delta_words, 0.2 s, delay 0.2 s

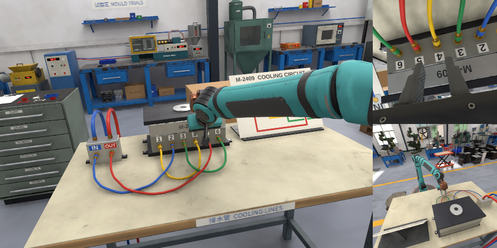R 28 366 864, -12 69 72, -98 0 -18, 30. Camera 1344, -2 36 93, 100 7 0

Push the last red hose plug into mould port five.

R left 67 up 65 near 86 tipnear 3 tipright 1
